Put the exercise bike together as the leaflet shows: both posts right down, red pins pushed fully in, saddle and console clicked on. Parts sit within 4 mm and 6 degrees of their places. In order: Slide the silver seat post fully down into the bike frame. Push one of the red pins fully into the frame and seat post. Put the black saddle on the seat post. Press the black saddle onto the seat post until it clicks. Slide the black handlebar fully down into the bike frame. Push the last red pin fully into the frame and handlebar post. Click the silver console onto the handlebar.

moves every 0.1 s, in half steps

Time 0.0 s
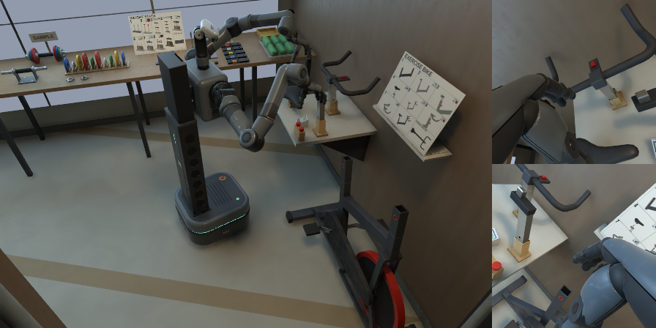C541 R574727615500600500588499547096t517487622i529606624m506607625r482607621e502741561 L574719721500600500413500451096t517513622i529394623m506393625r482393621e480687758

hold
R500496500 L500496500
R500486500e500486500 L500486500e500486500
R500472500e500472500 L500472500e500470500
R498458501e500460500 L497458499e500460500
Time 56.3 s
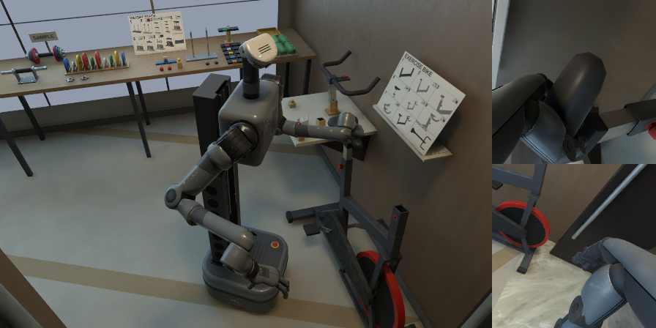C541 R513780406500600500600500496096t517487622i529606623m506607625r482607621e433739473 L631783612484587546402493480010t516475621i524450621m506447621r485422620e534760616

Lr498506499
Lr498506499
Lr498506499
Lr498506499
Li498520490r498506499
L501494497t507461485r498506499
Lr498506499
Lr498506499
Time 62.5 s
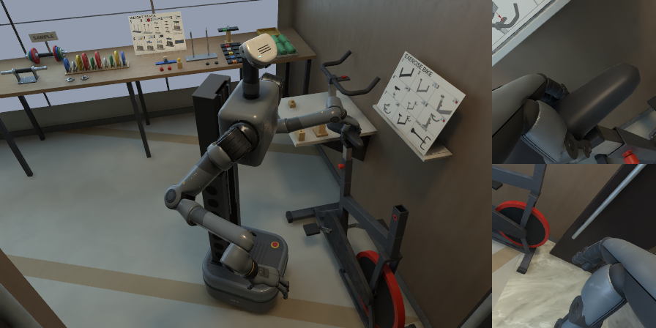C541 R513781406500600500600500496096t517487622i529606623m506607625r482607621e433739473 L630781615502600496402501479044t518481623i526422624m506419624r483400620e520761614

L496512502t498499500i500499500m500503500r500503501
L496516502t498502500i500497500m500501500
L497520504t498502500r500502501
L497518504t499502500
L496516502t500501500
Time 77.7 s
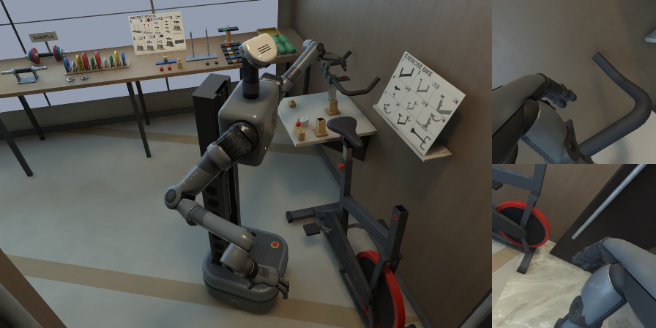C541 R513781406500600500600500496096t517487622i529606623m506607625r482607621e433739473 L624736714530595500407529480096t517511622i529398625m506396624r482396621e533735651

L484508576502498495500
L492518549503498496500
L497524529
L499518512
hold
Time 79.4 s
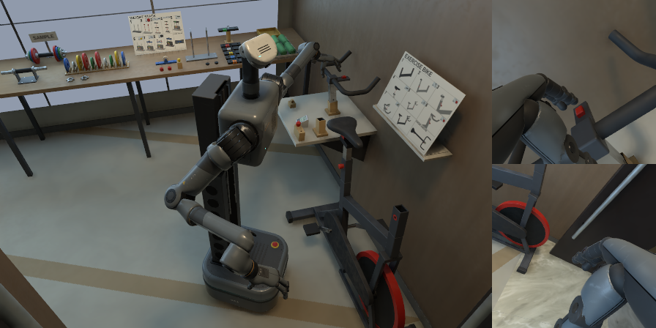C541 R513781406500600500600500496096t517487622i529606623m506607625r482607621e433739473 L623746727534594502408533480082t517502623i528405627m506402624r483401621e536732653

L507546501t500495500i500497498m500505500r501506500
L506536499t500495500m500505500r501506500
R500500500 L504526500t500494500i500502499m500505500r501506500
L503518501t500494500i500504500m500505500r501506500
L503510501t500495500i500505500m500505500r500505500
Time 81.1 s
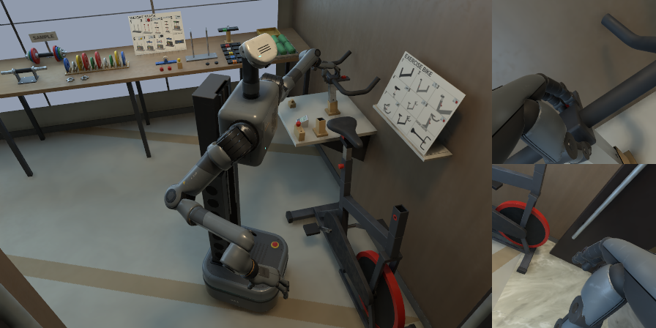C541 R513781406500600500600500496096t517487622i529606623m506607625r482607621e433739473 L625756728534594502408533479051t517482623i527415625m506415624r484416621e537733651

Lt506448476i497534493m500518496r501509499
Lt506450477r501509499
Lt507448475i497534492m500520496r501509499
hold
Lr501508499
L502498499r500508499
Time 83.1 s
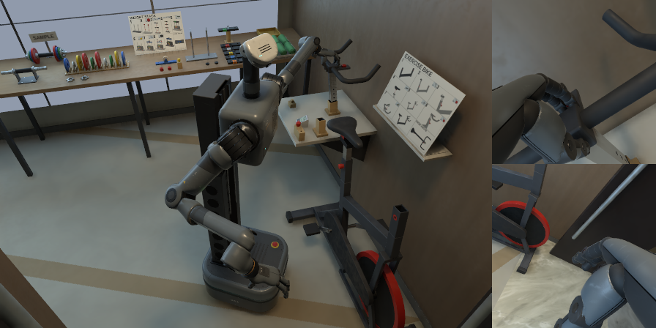C541 R513780406500600500600500496096t517487622i529606623m506607625r482607621e433739473 L621736727532595501407531479047t516481623i527417625m506416625r485423621e535728655

L490456494
L493468495
L497480495
hold
hold
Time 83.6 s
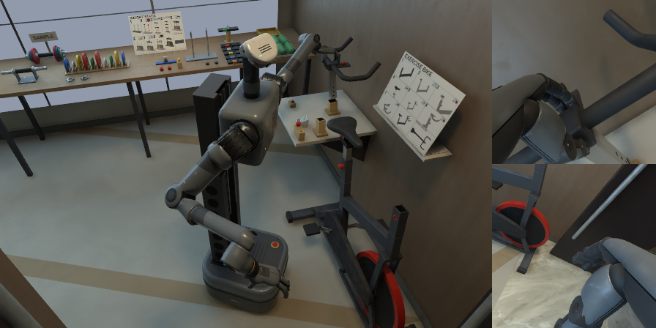C541 R513780406500600500600500496096t517487622i529606623m506607625r482607621e433739473 L621733727531595501407531479047t516481623i527417625m506416625r485422621e535727656

L495486496503500492500
R495502496
L493476490
L489460483503500494500
L486442465
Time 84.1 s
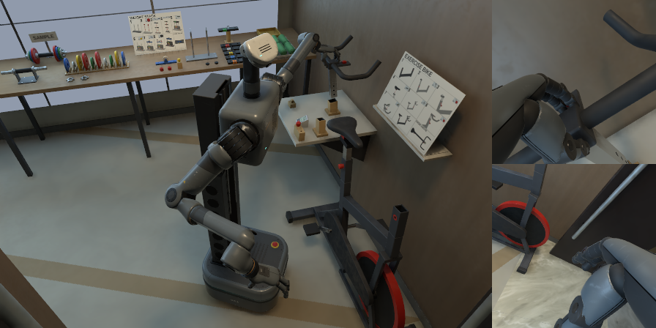C541 R513780407500600500600500496096t517487622i529606623m506607625r482607621e433739473 L620729725533594502408533479047t516481623i527417625m506416625r485422621e534728655

L484430439
L482428414503508494500
L482430397503522492500
L485436386504534491500r501508498
L488444382504540491500
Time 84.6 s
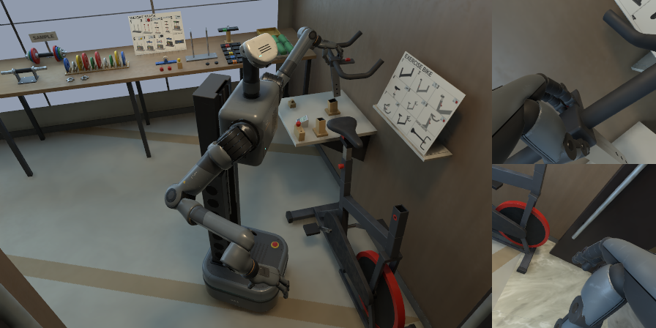C541 R513780406500600500600500496096t517487622i529606623m506607625r482607621e433739473 L617714700535594498406535497047t516481623i527417625m506416625r485423621e529733653

L489452381504540491500
L491456380503540489500
L493458379502540490500
R498502496 L493460379503540492500
L495464378503540492500
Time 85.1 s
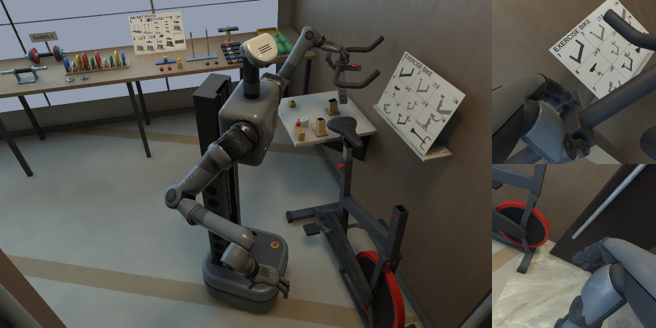C541 R513780406500600500600500496096t517487622i529606623m506607625r482607621e433739473 L616706667536593487413538532047t515481623i527418625m506417625r485423621e530737650

L499468378502540490500
L502470379502538490500
L504472378501536493500
L505472377499536494500
L508474378498536492500t509447474r500507499
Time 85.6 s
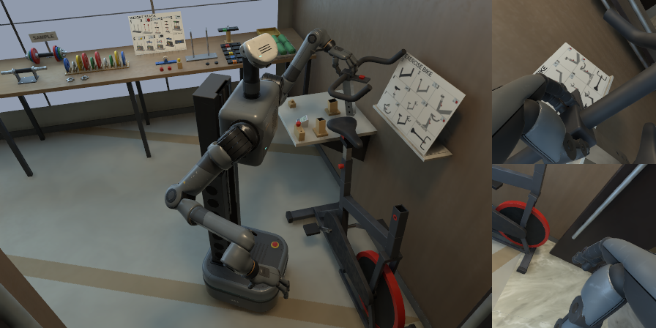C541 R513780406500600500600500496096t517487622i529606623m506607625r482607621e433739473 L617701634532592478431538561047t515481623i527418625m506417625r485424621e535737648

L510478377500534491500
L512480381499532494500
L514482380499532494500t510447474r500504499
L515482379498530492500r500503500e550494487
L517484378497528495500
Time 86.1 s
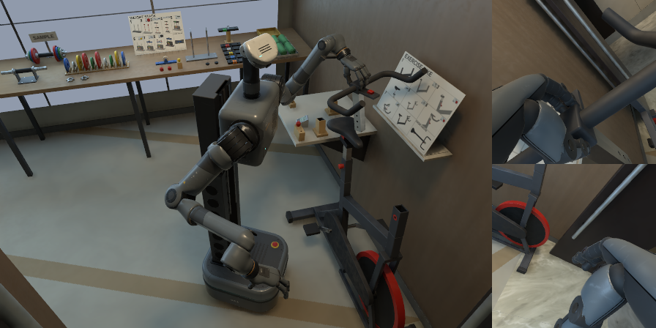C541 R513781406500600500600500496096t517487622i529606623m506607625r482607621e433739473 L621699600525593472452537580047t517481623i527417625m506417625r485424621e546735647

L520486379497526495500
L523490380497526495500t508447474r500501500
L525490380495524496500
L528492381495522496500
L531496382496520497500
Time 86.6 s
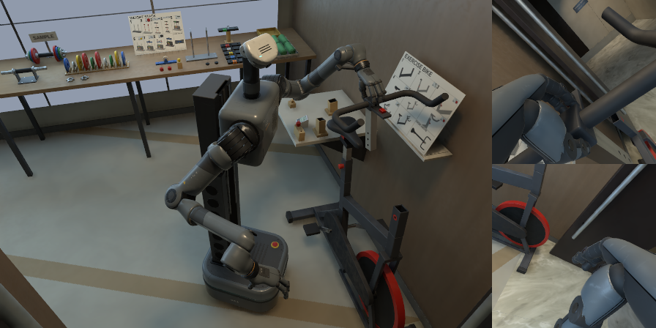C541 R513781406500600500600500496096t517487622i529606623m506607625r482607621e433739473 L628700567518594469472535590047t516481623i527417625m506417625r485423621e563726644

L532498381495518498500e570486452
L535500382495516498500
L538502383495514498500
L539506385496510500500
L542510387496508500500
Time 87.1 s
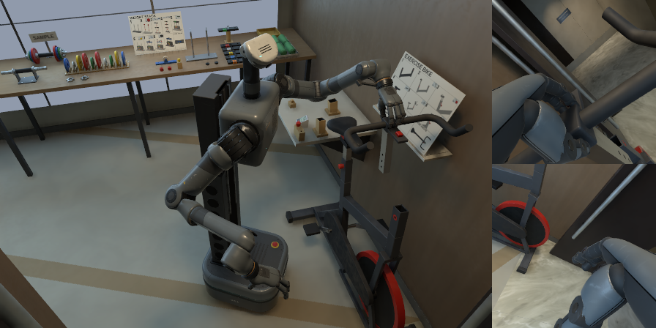C541 R513781406500600500600500496096t517487622i529606623m506607625r482607621e433739473 L639704535510595469483532593047t516481623i527417625m506416625r485423621e583720628

L546514390496504500500
L546518394495502503500
L545522402495498503500r500503499
L543526414496496502500
L536526431496494502500
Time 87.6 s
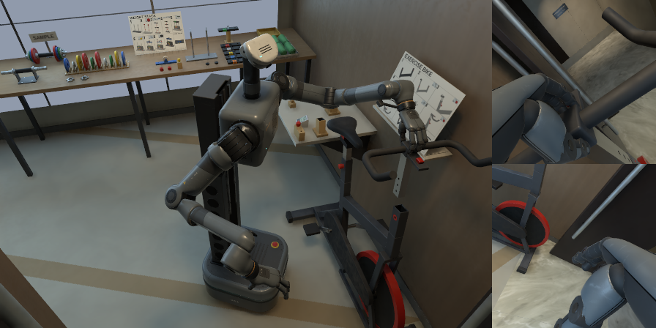C541 R513781406500600500600500496096t517487622i529606623m506607625r482607621e433739473 L651714509505596472481529594047t516481623i527417625m506416625r485423621e594717607

L527524452494492501500
L515520472494492501500r500504499
L507508487
hold
L496486500
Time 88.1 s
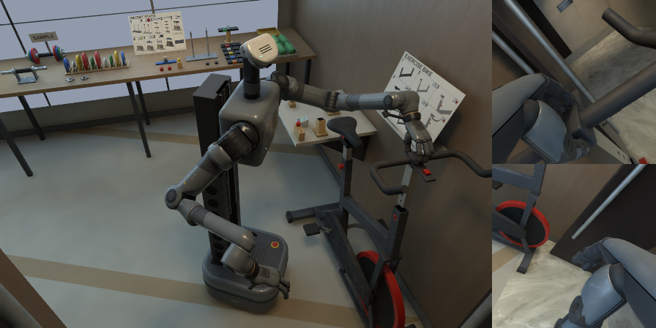C541 R513781406500600500600500496096t517487622i529606623m506607625r482607621e433739473 L655721503504596472476528593047t516481623i527417625m506416625r485424621e595717600

hold
L496488500493500499500
hold
L496486502493500499500
hold
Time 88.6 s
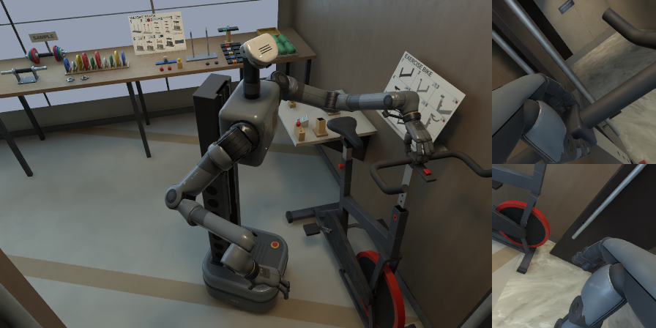C541 R513781406500600500600500496096t517487622i529606623m506607625r482607621e433739473 L655720503503595470476530592047t516481623i527417625m506417625r485424621e594718600

hold
hold
L494488501495500498500
L492486502
hold
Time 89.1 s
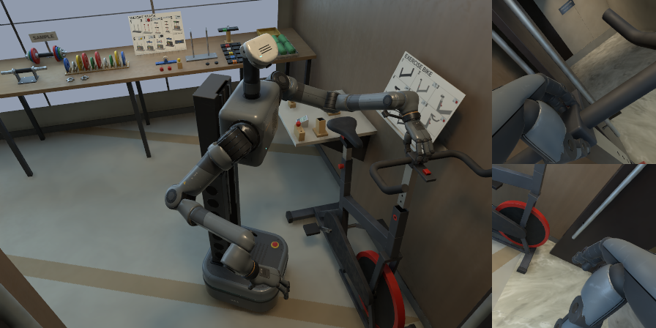C541 R513781406500600500600500496096t517487622i529606623m506607625r482607621e433739473 L655720503503595470476530592047t516481623i527417625m506417625r485424621e594718600

L493486504
hold
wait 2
L497490504
L497494506
L495498507
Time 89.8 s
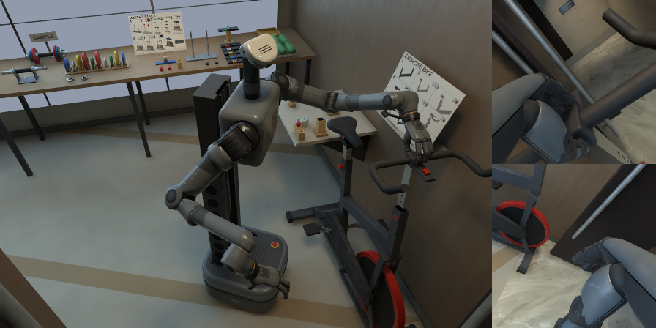C541 R513781406500600500600500496096t517487622i529606623m506607625r482607621e433739473 L655721503503595470476530592047t516481623i527417625m506417625r485424621e594718601

L495500507
L494498505
L494498505
L496498505495500496500
L496498505
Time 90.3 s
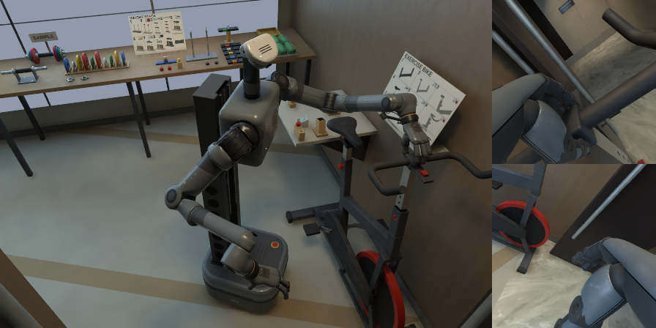C541 R513781406500600500600500496096t517487622i529606623m506607625r482607621e433739473 L654724504504595470476530592047t516481623i527417625m506417625r485424621e593720602

L496498505
L495498503
L496500500
L496498500
L496498502
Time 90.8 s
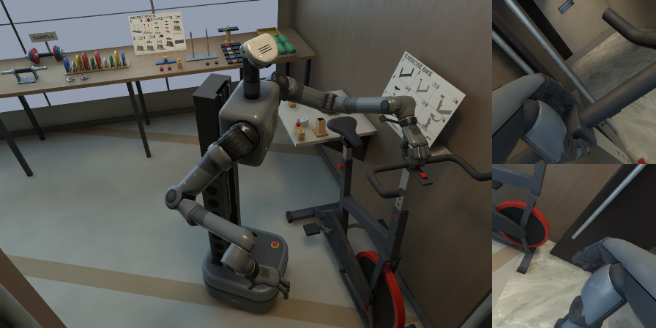C541 R513781406500600500600500496096t517487622i529606623m506607625r482607621e433739473 L654727504504595470476530592047t516481623i527417625m506417625r485424621e592721602

L496498500
L496500500
L496500500
L496496500
L496490500
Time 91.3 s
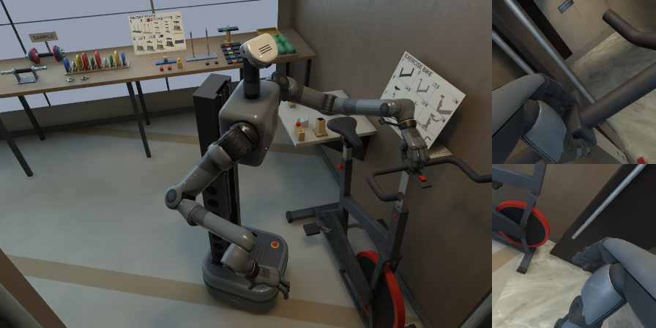C541 R513781406500600500600500496096t517487622i529606623m506607625r482607621e433739473 L654730504504595470476530592047t516481623i527417625m506417625r485424621e592723602

hold
hold
L496492502t507447474r500504499
L497508499497502499500
L496530497
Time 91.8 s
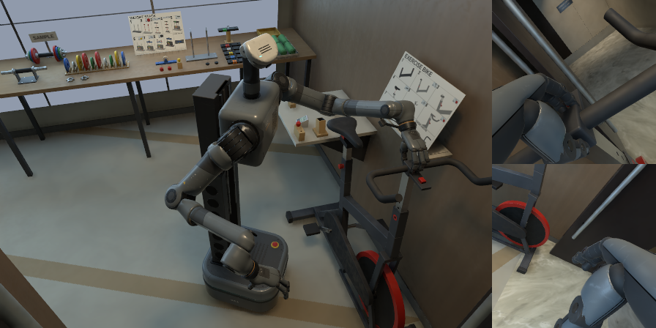C541 R513781406500600500600500496096t517487622i529606623m506607625r482607621e433738473 L654732503504596471477529593047t515481623i527418625m506416625r485423621e592723601

L498552492r501507499
L497572490
L499576489
L500572491
L498556492r500505499
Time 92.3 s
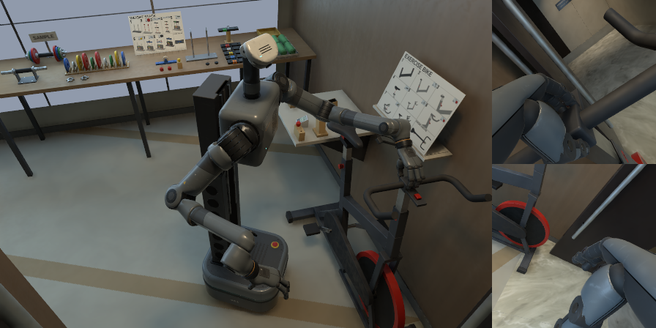C541 R513781406500600500600500496096t517487622i529606623m506607625r482607621e433739473 L655753500504596471476529593047t515481623i527417625m506416625r485424621e588730599

L495540496
L496528497
L496518500
L496506502m500519495r501507499
hold
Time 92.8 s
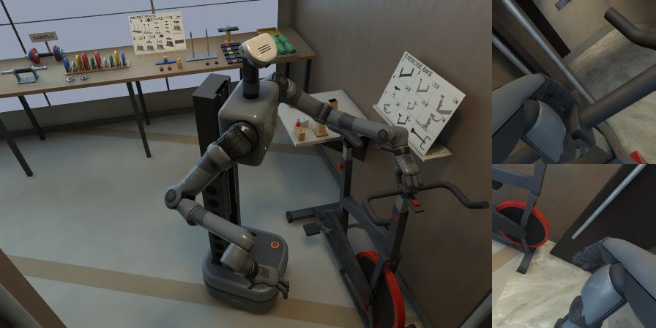C541 R513781406500600500600500496096t517487622i529606623m506607625r482607621e433738473 L655759500504595470477530592047t514480623i527417625m506416625r485423621e587732598

hold
L496500502t508451478i498530493m500517495
L496504502503500501500t503476494i499514498m500508498r500503500
L496502502t500501500i500499500m500500501r500499500
L496500502t500501500m500499500
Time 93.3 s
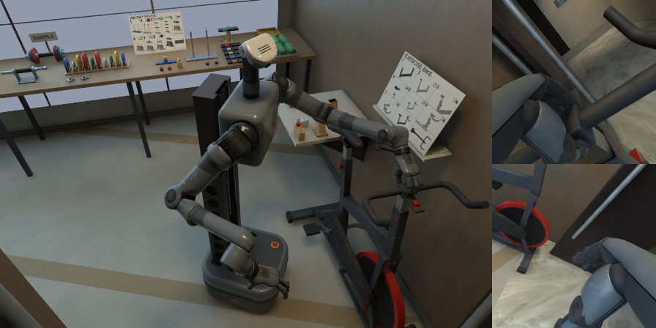C541 R513781406500600500600500496096t517487622i529606623m506607625r482607621e433739473 L655759500504596472476528593051t515482623i527415625m506414626r485422621e587732598

L496498502498502501500t500502500i500499500m500499500r500498500
L497494504t500502500i500499500m500499500r500498500
L496478505t500503499i500497500m500497500r500496500
L495456507t501511499i501492500m500491499r499489500
L495434512t502515500i501487500m500487499r499484500
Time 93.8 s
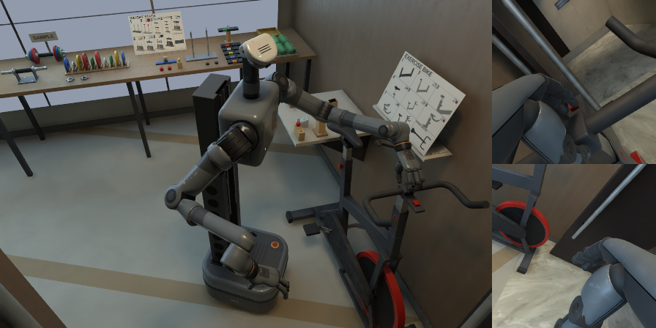C541 R513781406500600500600500496096t517487622i529606623m506607625r482607621e433739473 L655752501504596471477529593064t515489623i528409625m506408625r484415621e588731599

L493424522t502511501i501492500m500492499r499489500
L484432556501502502500i500499500m500499500r500498500
L471448592502502504500i500504500m500504500
L463466614502500504500i500505500m500505500
L457482620505500504500t500499500i500504500m500505500
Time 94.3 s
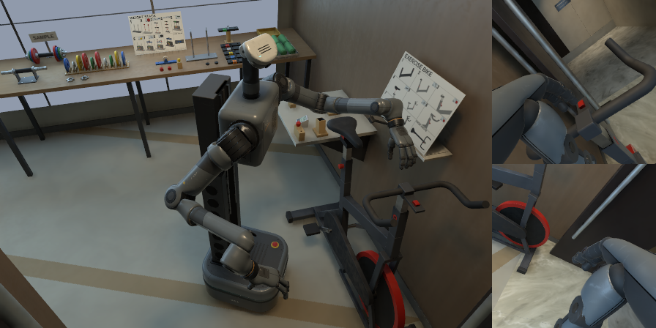C541 R513781406500600500600500496096t517487622i529606623m506607625r482607621e433739473 L648737522503596472477528593075t517497624i528407625m506406625r483409621e585728614

L453494617i500504500m500505500r500501500
L452500616503502505500
L451504614505502504500
L452508616505500504500
L451512616505498504500
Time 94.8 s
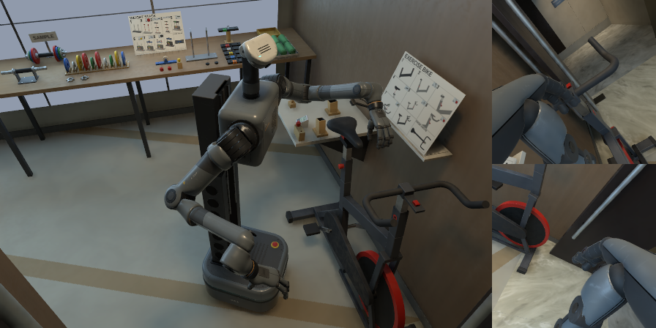C541 R513781406500600501600500496096t517487622i529606623m506607625r482607621e433739473 L634738553500597475476524594070t517497624i528410625m506410625r484410621e568728638

L449514617505498504500
L448516616505498504500
L448518611505498504500
L446520612506498503500
L447522614506498503500
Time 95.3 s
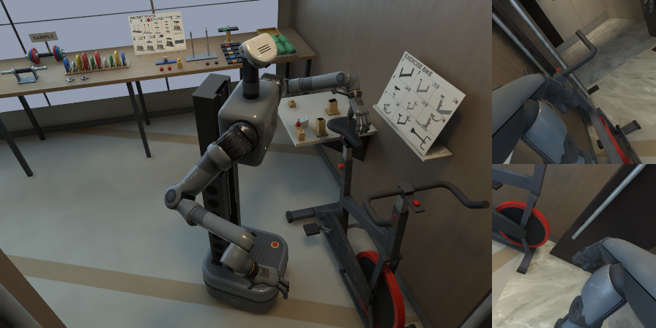C541 R513781406500600500600500496096t517487622i529606623m506607625r482607621e433739473 L620742584499598479474520594070t517497624i528410625m506410625r484410621e544728653

L445524615506496503500
L446526612506496503500
L446528612506496503500
L443530611506496503500
L442532609506494503500
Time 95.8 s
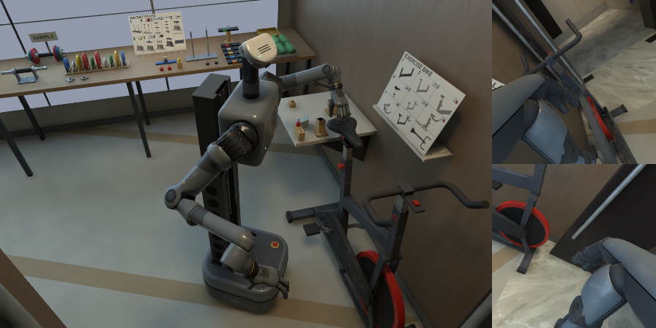C541 R513781406500600500600500496096t517487622i529606623m506607625r482607621e433739473 L605749614499599484470515594070t517497624i528410625m506410625r484410621e519730655

L442536609506494503500
L442538609508494503500
L443538607507494501500
L442540605507494501500
L441544603508492503500
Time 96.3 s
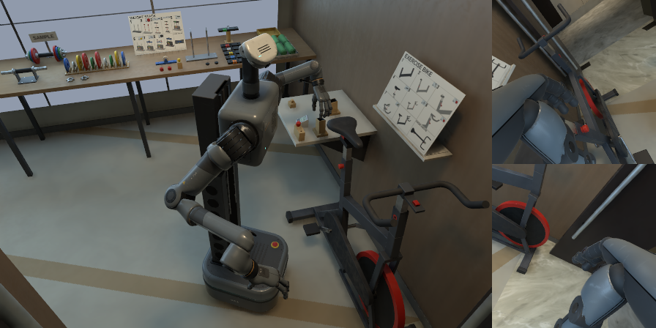C541 R513781406500600500600500496096t517487622i529606623m506607625r482607621e433739473 L590759644499599490464509593070t517497624i528410625m506410625r484410621e502729652

L441548603508492503500
L443550598509492500500
L445552592509492500500
L449552583510492502500
L460552566508492503500
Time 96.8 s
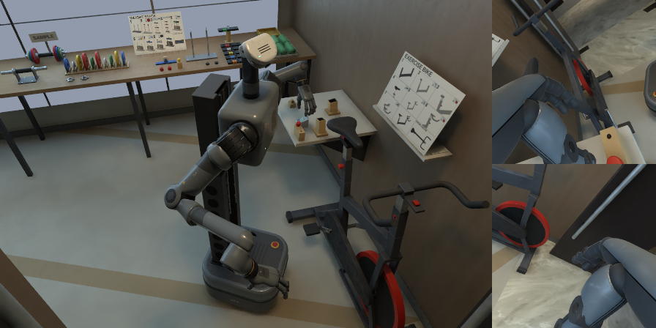C541 R513781406500600500600500496096t517487622i529606623m506607625r482607621e433739473 L575773669499600497457502590070t517497624i528410625m506410625r484410621e493728649

R500500500 L470548550507492501500
L480542531506494499500
L489534517506496499500
L497518506
hold
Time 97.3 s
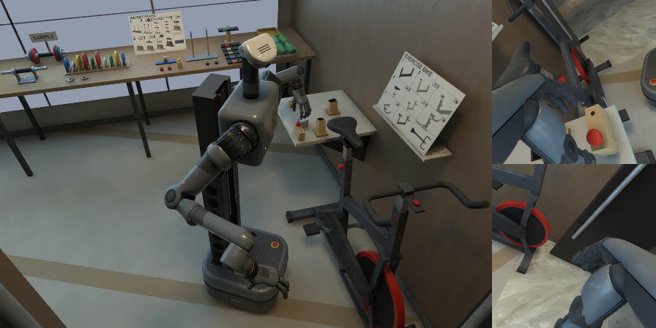C541 R513781406500600500600500496096t517487622i529606623m506607625r482607621e433738473 L571781676499600501453499588070t517497624i528410625m506410625r484410621e492730647

hold
L500500500500498500500
hold
L498502501t500498500i500502500m500503500r500503500
L501516502t500496500i500504500m500505500r500505500
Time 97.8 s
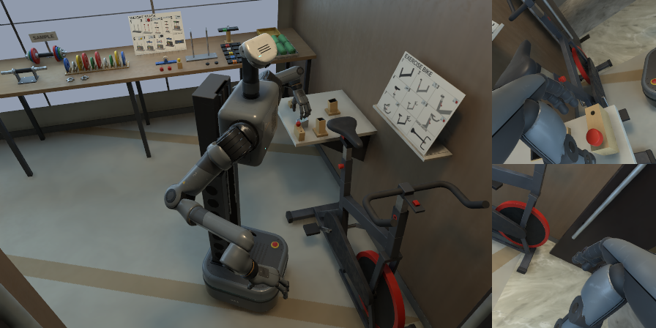C541 R513781406500600500600500496096t517487622i529606623m506607625r482607621e433738473 L571782676500600501452499588068t517496624i527411625m506411625r484411621e492730647

L502532504497500499500t500496500i500504500m500505500r500505500
L502544504497498499500t500496500i500504500m500505500r500505500
L500550504t500496500i500504500m500505500r500505500
L501546502t500496500i500505500m500505500r500505500
L500536500t500496500i500504500m500505500r500505500
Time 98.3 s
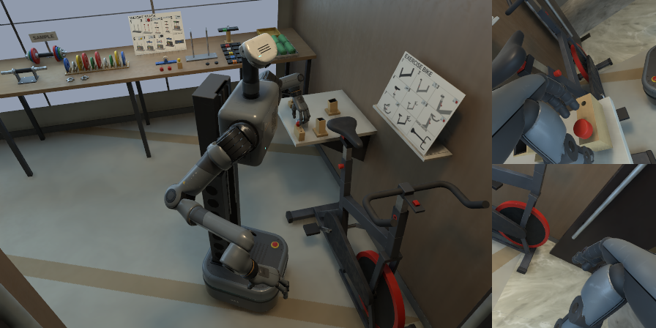C541 R513781406500600500600500496096t517487622i529606623m506607625r482607621e433738473 L571794676500600500452500587055t517490624i527417625m506419625r484419621e494733646

L500528500t500496500i500505500m500505500r500505500
L500520500t500496500i500505500m500505500r500505500
L500510500t500496500i500505500m500505500r500505500
Lt500496500i500505500m500505500r500505500
L500500500t500496500i500505500m500505500r500505500
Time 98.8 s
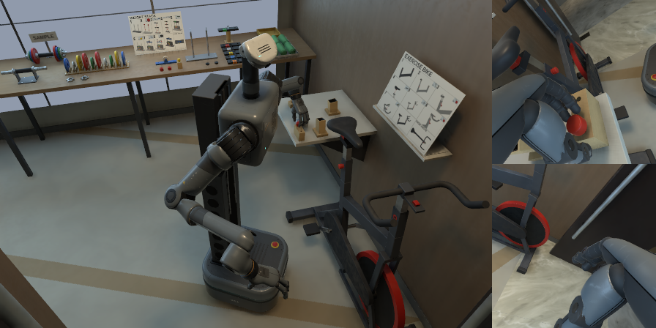C541 R513781406500600500600500496096t517487622i529606623m506607625r482607621e433738473 L571798677500600500451500587042t517484624i526425625m506427625r485427621e496735645

Lt500496500i499505500m500505500r500505500
Lt500496500i499506500m500505500r500505500
Lt500495500i499506500m500505500r500505500
Lt500495500i499506500m500505500r500505500
Lt500495500i500501500m500503500r500505500
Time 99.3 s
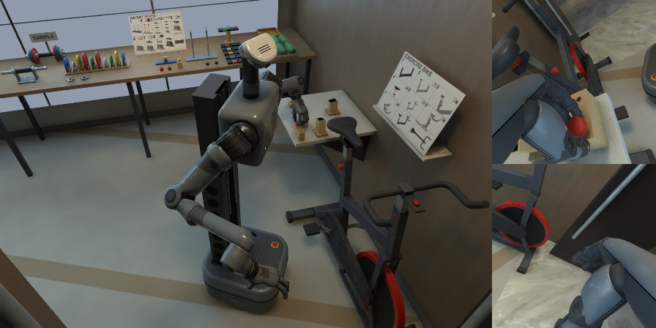C541 R513781406500600500600500496096t517487622i529606623m506607625r482607621e433738473 L571798676500600500452500587029t517478624i525432625m506433625r486434621e496735645

Lt500495500m500500499r500505500
Lt500495500r500505500
Lt500495500m500499500r500505500
Lt500495500r500505500
Lt500495500r500505500
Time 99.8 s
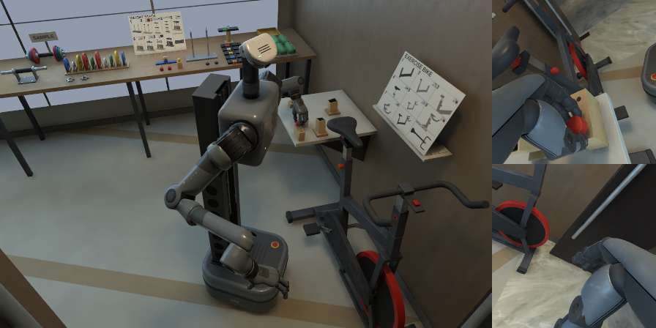C541 R513781406500600500600500496096t517487622i529606623m506607625r482607621e433738473 L571798676500600500451500587023t517471624i526431625m506432625r486442621e496735645

Lt500495500r500505500
Lt500497499i500504499m500502499r500496500
Lt501490497i499509498m500505498
L502502499t502482494i499513497m500507498
L504504498t502480493i499513497m500507498
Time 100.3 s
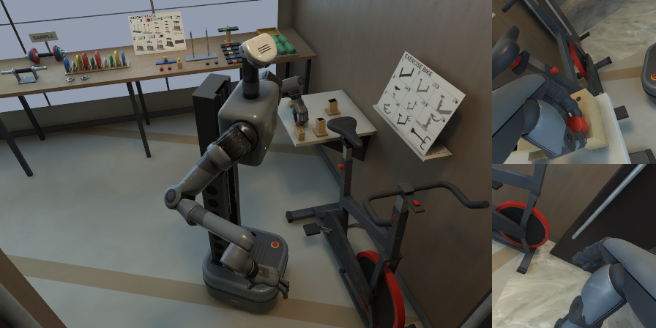C541 R513781406500600500600500496096t517487622i529606623m506607625r482607621e433738473 L571798676500600500451500587019t517468623i525432625m506433624r486439621e496735645

L505502497t502480493
L504502498i499513496m500507498
hold
hold
L500494500
L501486502
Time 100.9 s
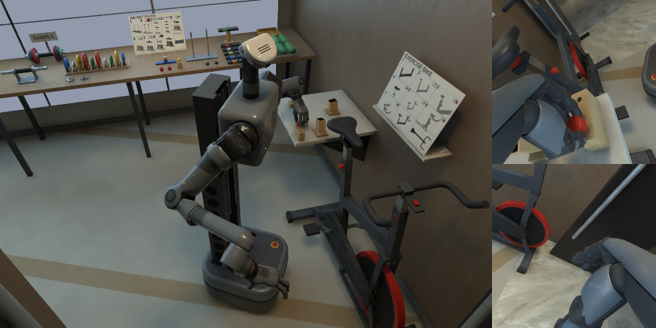C541 R513781406500600500600500496096t517487622i529606623m506607625r482607621e433739473 L572798676500600500452500587019t516468623i525432625m506433625r486438621e496735645

L501472502
L500462500
L500456500
L500454500
L498460501
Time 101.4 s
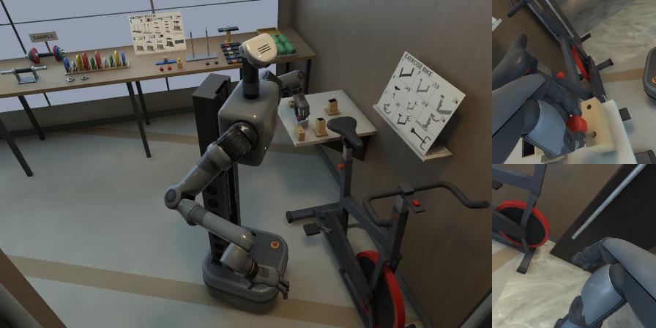C541 R513781406500600500600500496096t517487622i529606623m506607625r482607621e433738473 L572787676500600500452500587019t516468623i525432625m506433625r486438621e494732647

L498470501
L500484500
hold
L500500500
hold
L501498497
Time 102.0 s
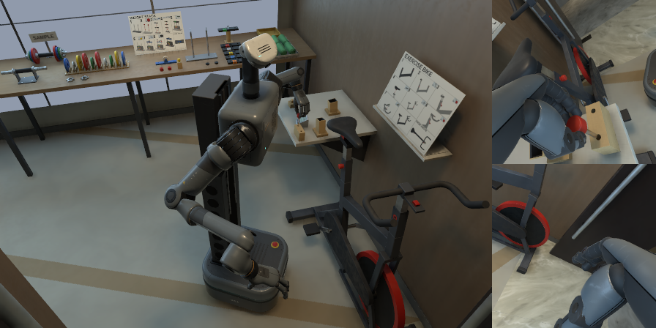C541 R513781406500600500600500496096t517487622i529606623m506607625r482607621e433738473 L572783676500600500452500587019t516468623i525432625m506433625r486438621e493731647

L504486486t504481493
L511476469500502500500
L522482443500512500500
L531492418501522502500
L537502399503530501500
